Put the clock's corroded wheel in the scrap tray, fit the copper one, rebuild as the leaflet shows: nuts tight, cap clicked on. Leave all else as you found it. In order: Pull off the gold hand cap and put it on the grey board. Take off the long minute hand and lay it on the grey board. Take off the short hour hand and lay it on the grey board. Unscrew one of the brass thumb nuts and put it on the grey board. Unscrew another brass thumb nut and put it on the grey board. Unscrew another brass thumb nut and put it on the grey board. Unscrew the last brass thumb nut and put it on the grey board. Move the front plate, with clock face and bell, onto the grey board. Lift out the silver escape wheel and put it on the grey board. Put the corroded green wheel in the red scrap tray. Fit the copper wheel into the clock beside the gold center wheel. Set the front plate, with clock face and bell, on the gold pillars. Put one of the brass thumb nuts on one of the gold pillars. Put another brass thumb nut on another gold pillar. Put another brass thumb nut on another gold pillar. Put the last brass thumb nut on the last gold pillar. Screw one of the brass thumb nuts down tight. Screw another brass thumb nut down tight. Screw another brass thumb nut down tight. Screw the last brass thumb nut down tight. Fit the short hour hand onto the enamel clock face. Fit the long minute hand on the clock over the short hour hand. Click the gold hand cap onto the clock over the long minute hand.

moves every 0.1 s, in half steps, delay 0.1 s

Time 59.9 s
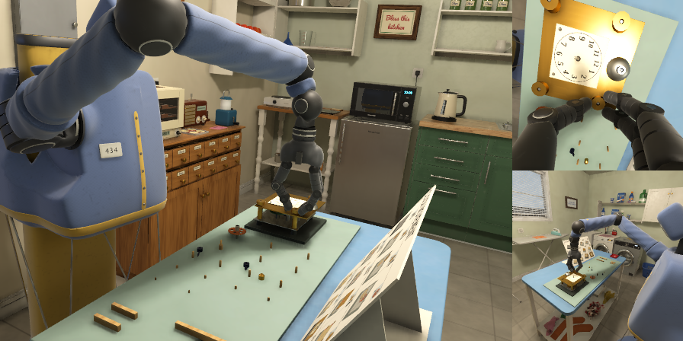C515 R535587508501600500596499473016t500479676i515518678m485518678e454483436

Ri500495500m500494500
Rt500501500i500499500m500499500
R499498503500484500500t500506499i500499499m500498499
R497498502500448500500t500509497i500497498m500496497e495486508
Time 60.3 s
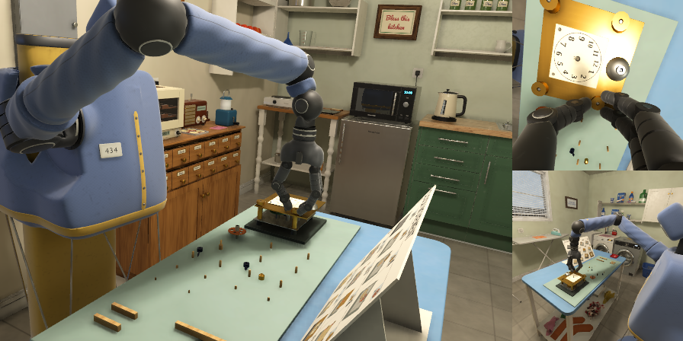C515 R536587508501600500597499477014t500479677i515515678m485515679e454483436

R498498501500418500500t500509497i500495498m500494498
R500498500500406500500m500494498
R500498500500404500500m500494498e491476513
R500500500500404500500i500495498
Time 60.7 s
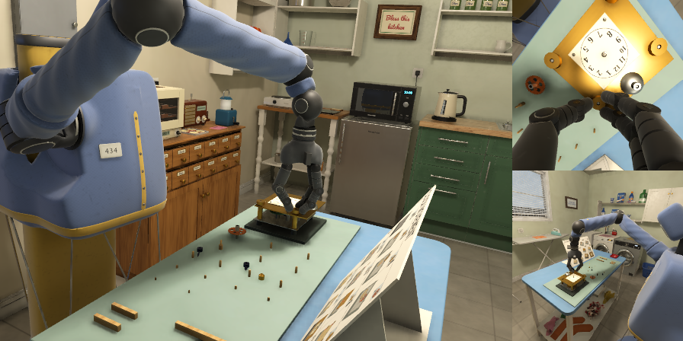C515 R535587508500600500591499542011t500481676i515514678m485515678e452477439

R501498502500402500500e492472517
R501500502500400500500
R501500502500400500500e493472519
R501500502500400500500
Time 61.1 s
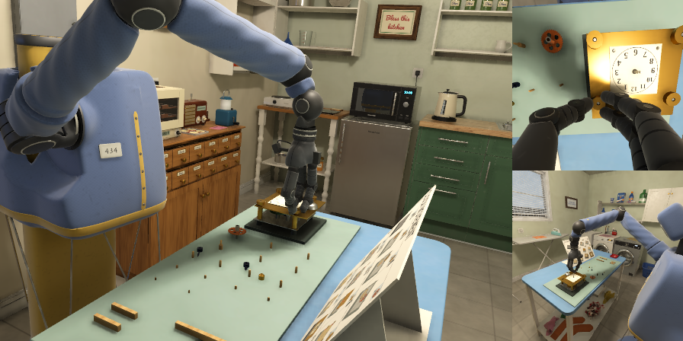C515 R536587508500600500547500588011t500481676i515514678m485515678e451473442

R501500502500400500500e492472521
R501500502500398500500
R502500503500400500500e493472526
R502500503503400501500
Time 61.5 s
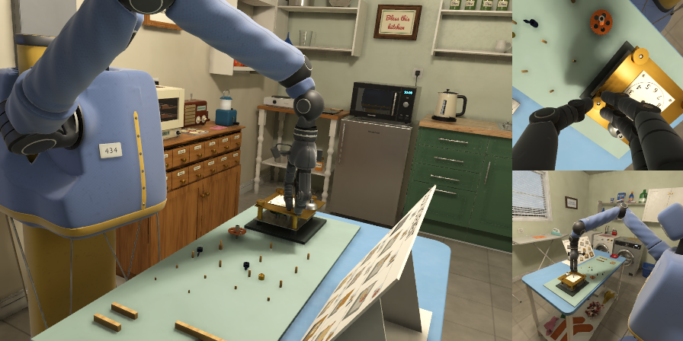C515 R536587507500600500474500597011t500481676i515514678m485515678e449466447

R500500504503398501500e492470529
R500500504500398500500
R500500504500400500500
R500500504502398499500e494472535
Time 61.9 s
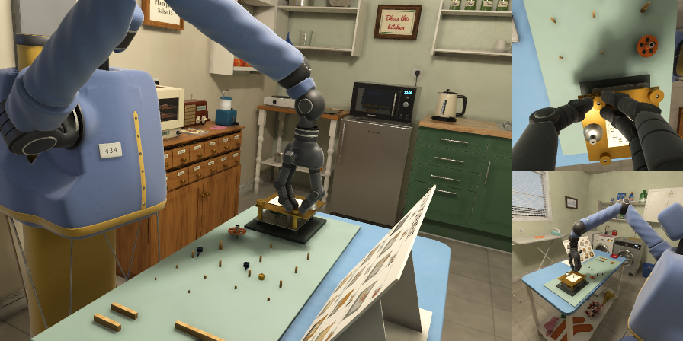C515 R536587508499600500410499544011t500481676i515514678m485515678e447457456

R500500504502396499500
R499500506502396499500
R498500504500396500500e492472543
R498502504500394500500
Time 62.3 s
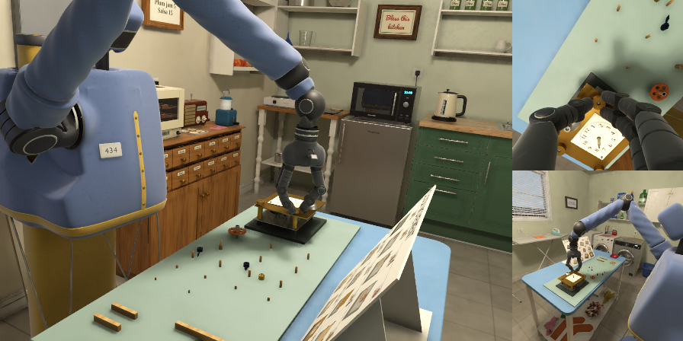C515 R536587508499600500403499477011t500481676i515515678m485515678e445452462

R498502504502394499500e491472546
R498500504503396501500
R498500504500396500500
R498502504500396500500
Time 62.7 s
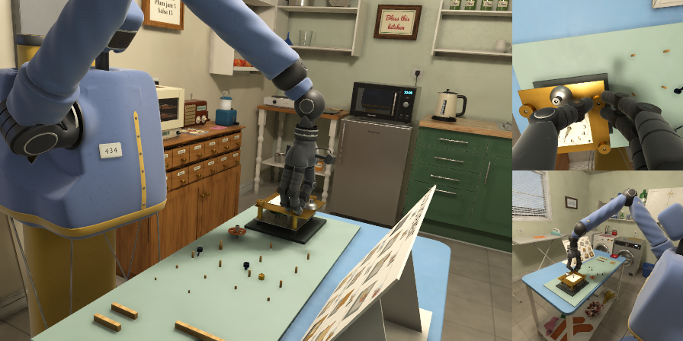C515 R536587508500600499457499410011t500482676i515515678m485515678e442443475

R497502502502396499500e494478546
R497502502503396501500
R497502502502394499500t500505498i500496499m500496498
R497502502500394500500t500501500i500499500m500499500
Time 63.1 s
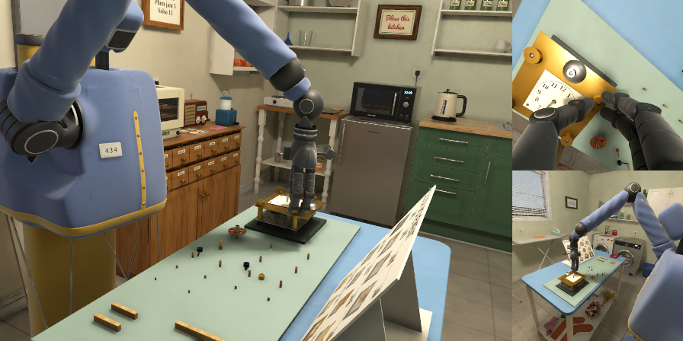C515 R536587508500600500524500403011t500481676i515515678m485515678e440439483

R497502502500404500500t500499500i500501500m500501500
R497500502500444500500t500498500i500502500m500503500
R498498501500496500500t500496500i500504500m500504500e504506488
R499496503500550500500t500495500i500505500m500506500e508516460
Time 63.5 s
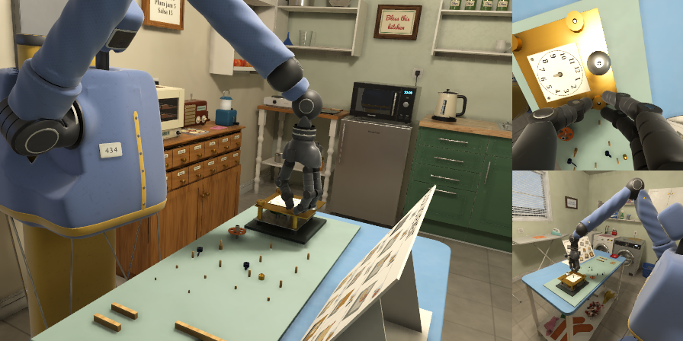C515 R535587508501600499568499427016t500479676i515517678m485517678e439436491

R501494502500590500500t500495500i500508500m500508500
R502494503500606500500t500498500i500506500m500505500
R500496504498608501500t500499500i500503500
R500498504498606501500e514526455
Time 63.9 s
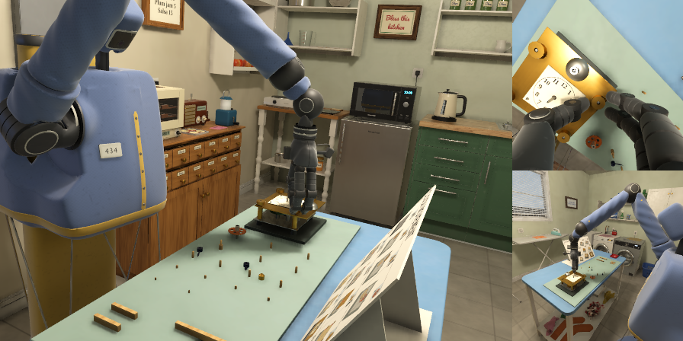C515 R536586508500600500501500400027t500475676i515524678m485524678e440441478

R502498503497604499500
R501498502497604499500
R501498502498604501500
R501498502500602500500e517532456
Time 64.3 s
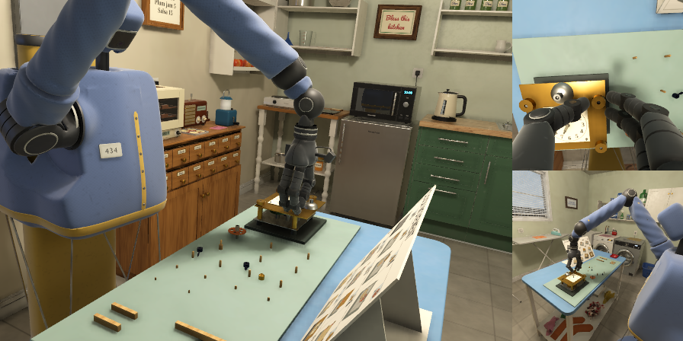C515 R536586508500600500437500422027t500475676i515524678m485524678e442445471

R501498502497602499500
R499498503498604501500
R499500503498604501500
R500498500498604501500e514536463
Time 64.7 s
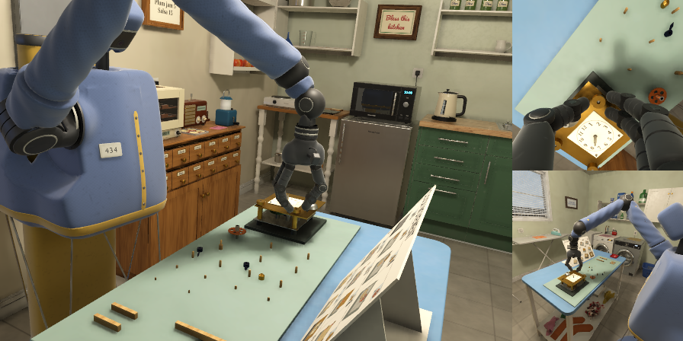C515 R536586508499600500401499489027t500475676i515524678m485524678e444452461

R498498501498602501500
R498498501497602499500e512534466
R498498501497600499500
R499498503498600501500e514536470
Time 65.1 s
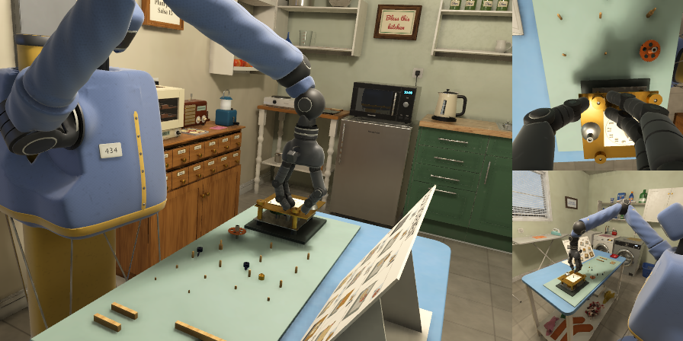C515 R536586507500600500421500561027t500475676i515524678m485524678e446459453

R499498503500598500500
R498500501500598500500e512534474
R497498502498600501500
R498498504498598501500
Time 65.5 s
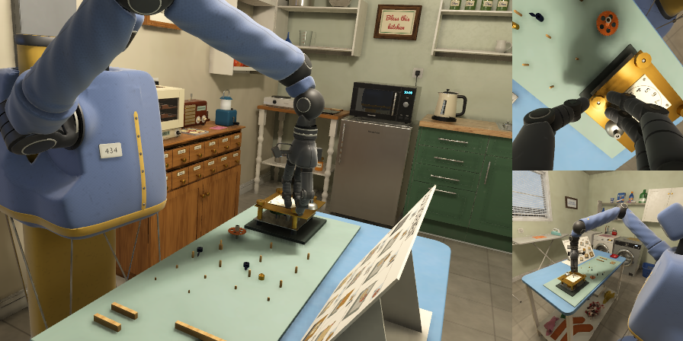C515 R536586507500600501493499600027t500475676i515524678m485524678e449468445

R499498503498600501500e512534478
R499500503500598500500
R498498504499598498500
R498498504498598501500e512530485
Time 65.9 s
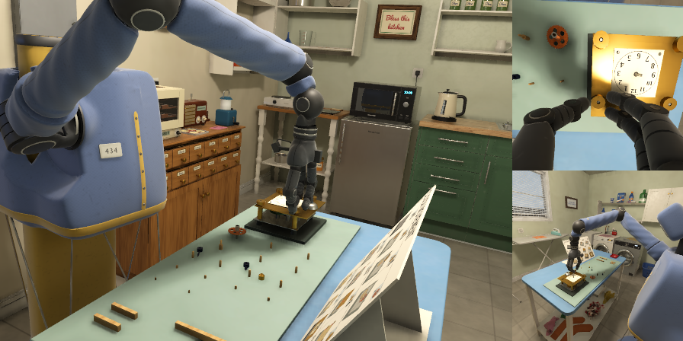C515 R536586507501600501555499584027t500475676i515524678m485524678e451473441

R499498506498600501500
R499500506498598501500
R499502503500598500500t500504500i500496500m500495500e513530487
R499504503499598498500
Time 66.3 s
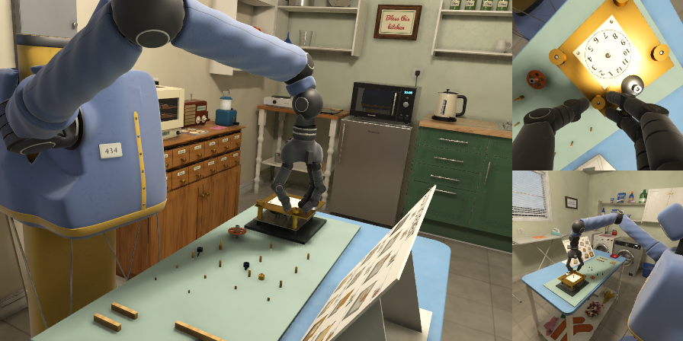C515 R535586508500600500597500524027t500475676i515524678m485524678e453480438

R500502504497588499500t500504500i500496500m500495500
R499500506500554500500t500504500i500496500m500495500
R499498503500518500500t500504500i500496500m500495500
R498498501t500499500i500496500m500495500
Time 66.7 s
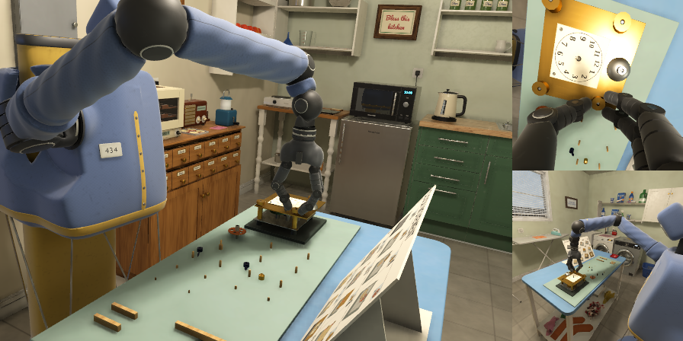C515 R535587508501600500596499473017t500479677i515519678m485518678e455485436

Ri500495500m500499500
R499498503500490500500t500502499i500499500m500498499
R499498503500456500500t500507498i500499499m500497498e496488505
R498498501500422500500i500498498m500495498
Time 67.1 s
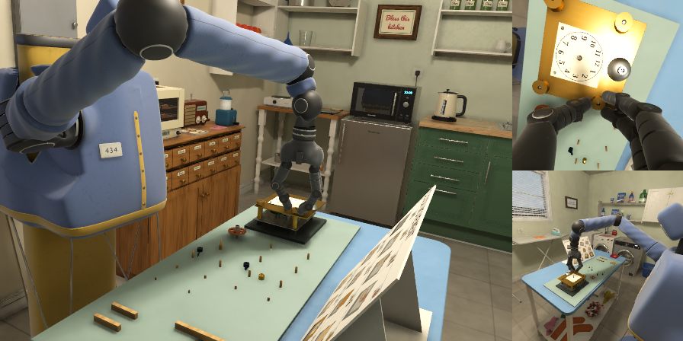C515 R535587508501600500598500480015t500479676i515516678m485516678e455485436

R499498503500408500500t500507498i500496498e493478511
R501500502500406500500i500495498m500496499
R501498502500402500500t500507498m500495499e491476513
R501500502500402500500i500496499
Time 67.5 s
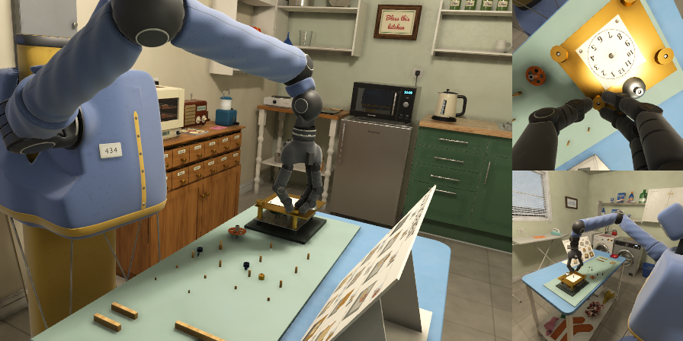C515 R535587508501600500589499546012t500481676i515515677m485515677e453479438

R501500502500400500500e492472517
R501500502501400502500
R501500502501400502500e493474519
R501500502500400500500
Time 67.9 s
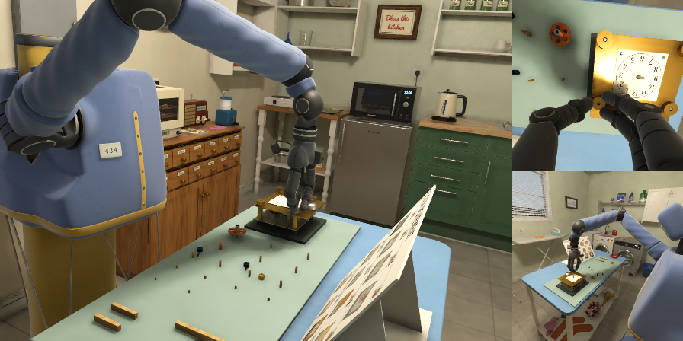C515 R536587507500600500533500594011t500481676i515515677m485514678e451473442

R499500503502400499500e491472520
R500500504502400499500
R500500504500400500500
R500500504500400500500e495472529
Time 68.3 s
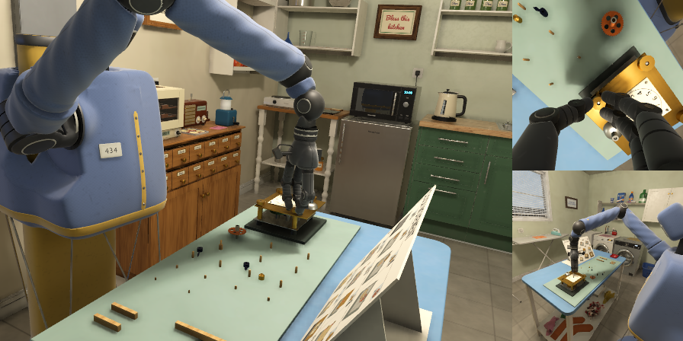C515 R536587508500600500451499587011t500481676i515515677m485514678e449465448

R500500504500400500500
R499500503500402500500e493470530
R499502503500402500500
R498502504500400500500e494472535
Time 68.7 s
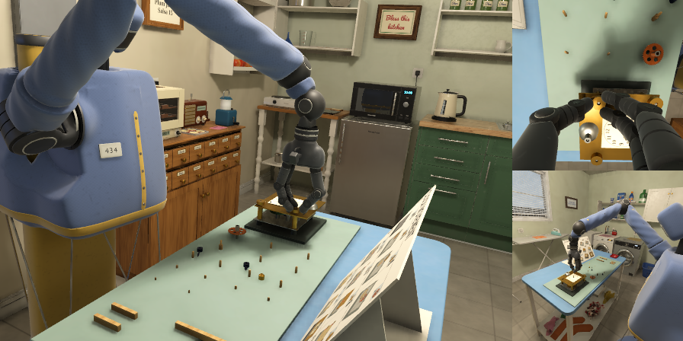C515 R536587508499600500405500531011t500481676i515515677m485514678e447457455

R498500504503396501500
R498502504503396501500e491472539
R498502504500394500500
R498502504500394500500
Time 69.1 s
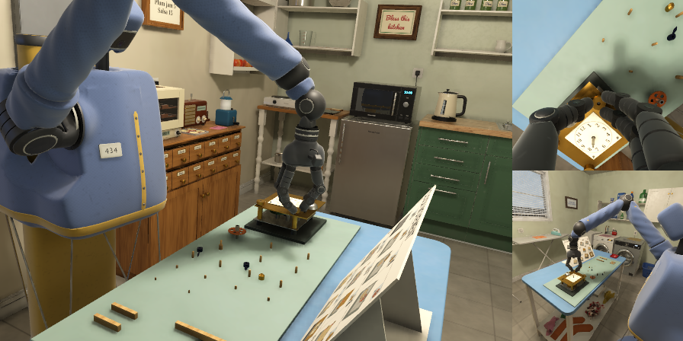C515 R536587508499600500411499454011t500481676i515515677m485514678e444450465

R498502504502396499500
R497502502502396499500e492474543
R497502502500394500500
R497502502500396500500
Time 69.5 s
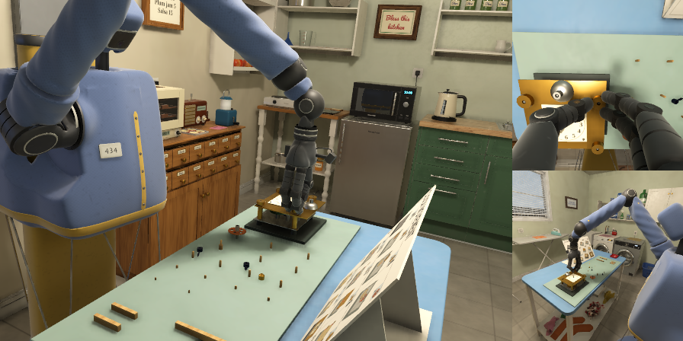C515 R536587508500600500460499408011t500481676i515515677m485514678e442445471

R497502502502396499500e494480544
R497502502502396499500t500506498i500497499m500496498
R497502502500396500500t500502499i500499500m500498499
R497502502501398502500t500499500i500501500m500501500e499486550
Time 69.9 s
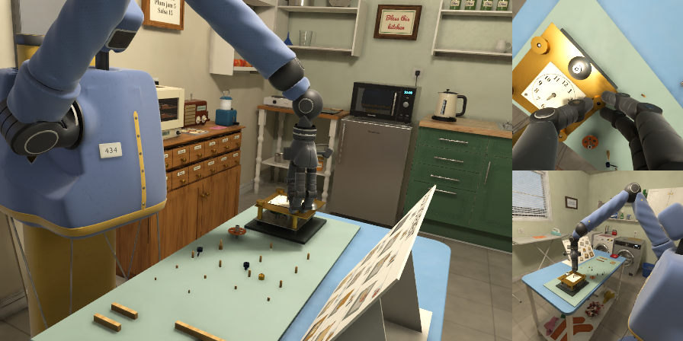C515 R536587508501600499537499407011t500481676i515516677m485515678e440439482

R498500501501432502500t500498500i500502500m500502500
R498498501500480500500t500497500i500503500m500503500e503504493
R499496503500534500500t500496500i500504500m500504500
R499496503500580500500t500495500i500506500m500509500
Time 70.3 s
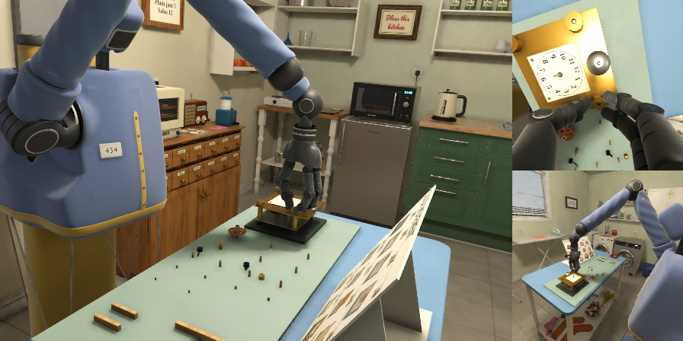C515 R535587508500600499567499426017t500479676i515518677m485517678e439437488

R502496503499602498500t500497500m500507500
R502496503497606499500
R500496504498604501500
R500498504498604501500e514528455
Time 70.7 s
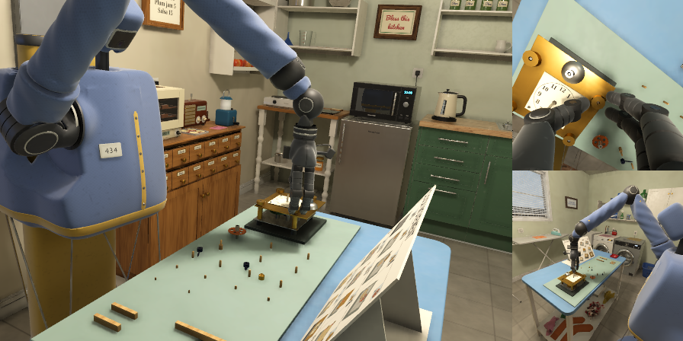C515 R536586508500600500498500400027t500475676i515523677m485524678e440442477

R501498502497602499500
R502498503497602499500
R501498502500604500500
R500498500500604500500e516534457
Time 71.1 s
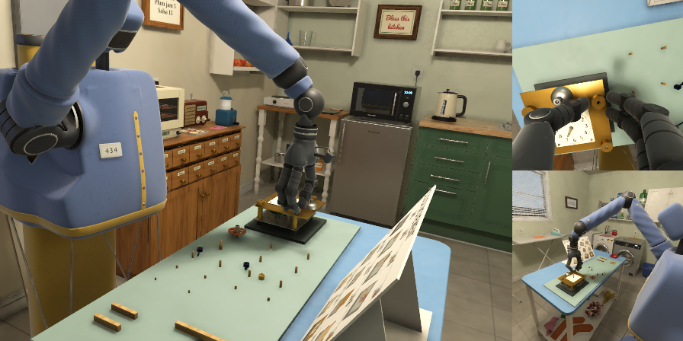C515 R536586508500600500423500437027t500475676i515524677m485524678e443450464

R500498500498604501500
R499498503498602501500
R499500503498604501500e515538464
R500500500498604501500
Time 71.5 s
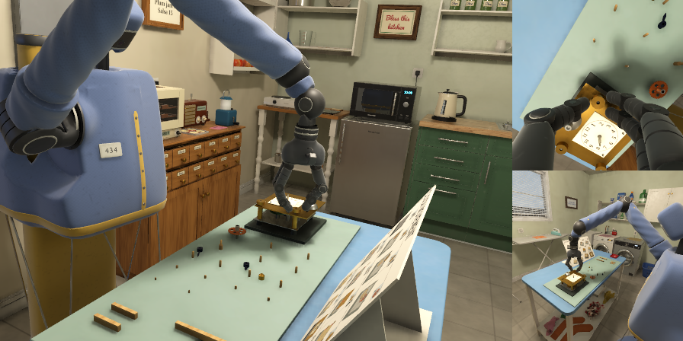C515 R536586508499600501400499510027t500475676i515524677m485524678e446456455

R501498502497604499500
R499498503497602499500e514534470
R499498503498600501500
R498498501500598500500
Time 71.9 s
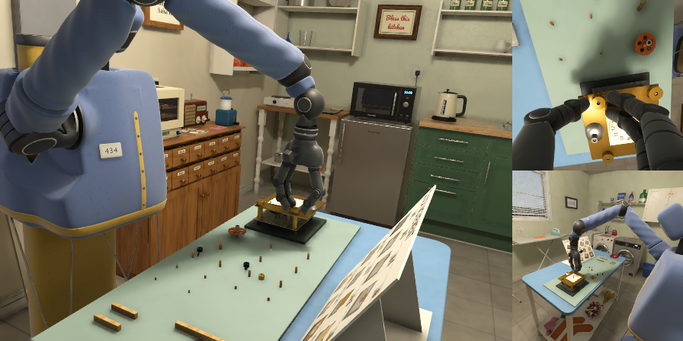C515 R536586508500600501429500570027t500475676i515524677m485524678e448462450

R498498501500598500500e512534474
R497498502498598501500
R498498504498600501500
R498500504498600501500e512536478
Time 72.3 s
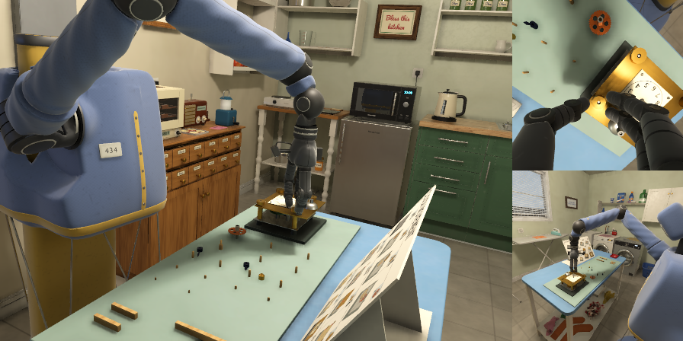C515 R536586508500600501504499600027t500475676i515524677m485524678e450471442

R499498503498598501500
R498498504500600500500e511530484
R498498504499598498500
R498498504497598499500
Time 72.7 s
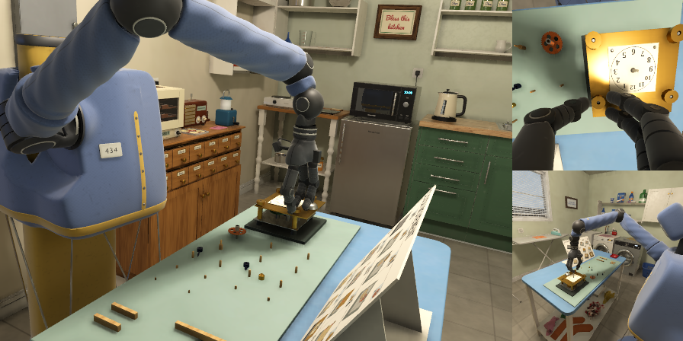C515 R535586507500600501564499577027t500475676i515524677m485524678e452476439

R499500506498598501500e514532489
R500502504500600500500t500503500i500498500m500497500
R499502503500598500500t500504500i500497500m500496500e511530488
R499502503500596500500t500504500
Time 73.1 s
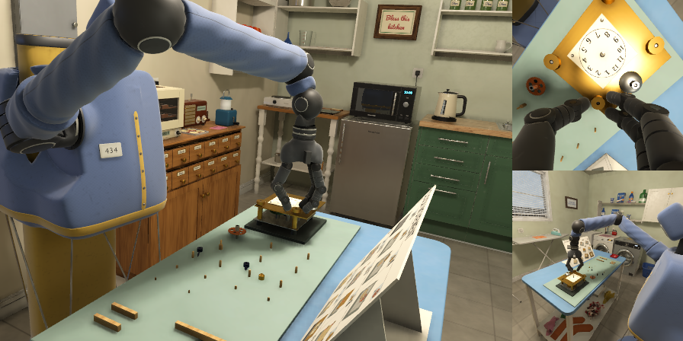C515 R535587508500600500600500504023t500477676i515522677m485523678e454483436

R500502504500568500500t500504500i500497500m500496500
R499500503498532501500t500504500i500497500m500496500
Rt500499500i500497500m500496500
Ri500497501m500496500
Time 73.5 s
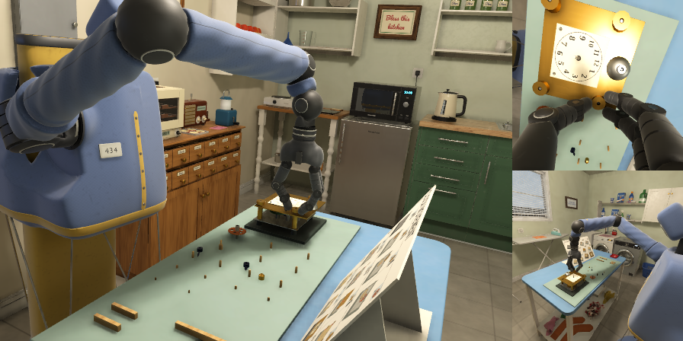C515 R535587508500600500596500473017t500480677i515519677m485518678e456486435

Ri500497501m500496501
Ri500496500m500496500
R499500503500478500500i500495500m500501500e489468512
R499500503500442500500t500501500i500499499m500498499e481448522
R497496502500418500500t500505499i500498499m500496499
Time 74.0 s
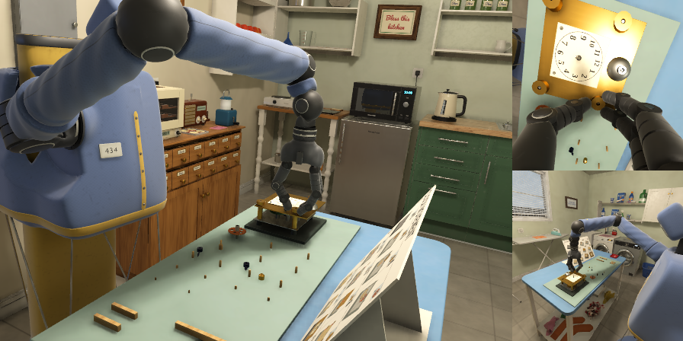C515 R536587508500600500599500485016t500478676i515516678m485516678e454480438

R498496501502406499500t500507498i500495498m500494498e488474510
R500498500502402499500t500507498i500493498m500493498
R498498501500400500500t500507498m500493498e491472515
R498498501500400500500
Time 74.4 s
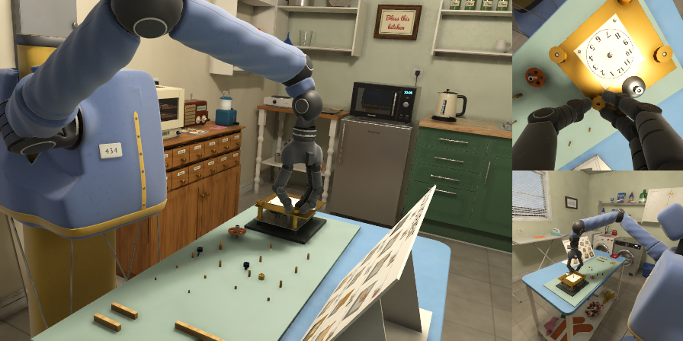C515 R535587508501600500589499545013t500480676i515516678m485515678e452475440

R501498502500404500500e493474519
R501498502500410500500m500493497
R501498502500414500500
R501498502501410502500
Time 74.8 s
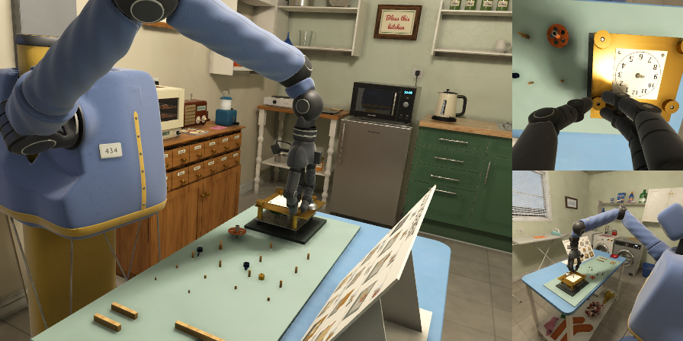C515 R536587508500600500530500595013t500480676i515515678m485515678e449468445

R501498502501404502500
R499498503502402499500
R499498503502400499500
R499498503500400500500e495472529
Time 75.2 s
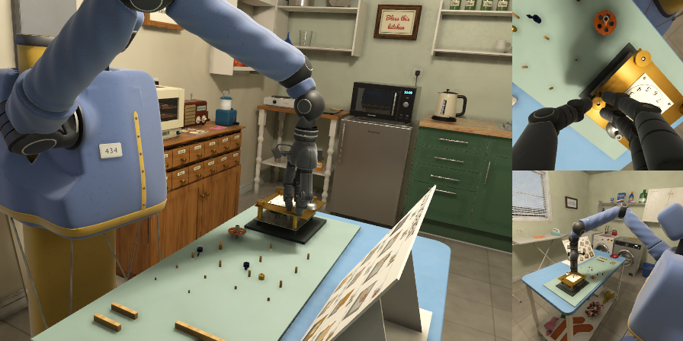C515 R536587508500600501460499592013t500480676i515515678m485514678e448463449

R499498503500400500500
R499498503500400500500e492470533
R499500503502398499500e491468539
R500500504502396499500
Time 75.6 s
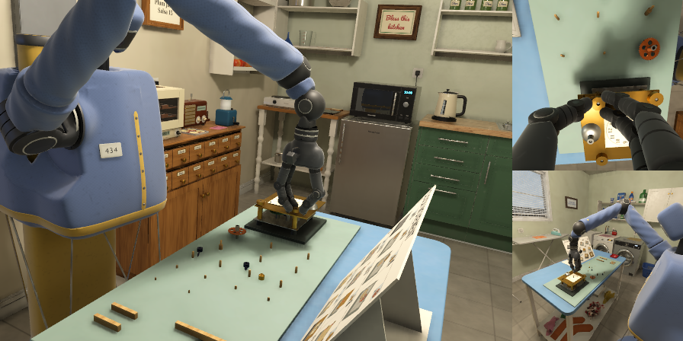C515 R536587508499600500408499539013t500480676i515515678m485514678e446455457

R500498504500396500500
R499500503500396500500e493472542
R498500504502396499500
R498500504502396499500e492472543
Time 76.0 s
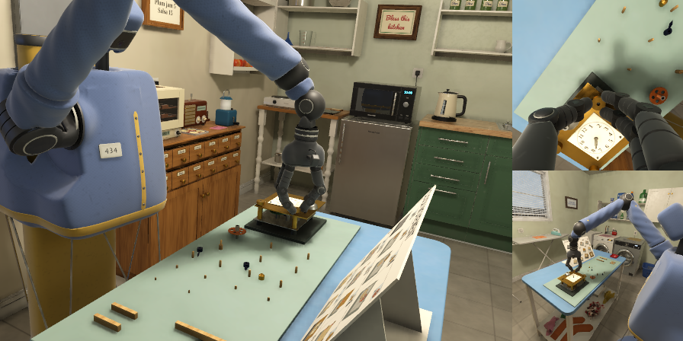C515 R536587508499600500408499462013t500480676i515515678m485514678e443448466

R498500504500396500500
R498500504500394500500
R498500504502396499500
R498500504503394501500e493478549
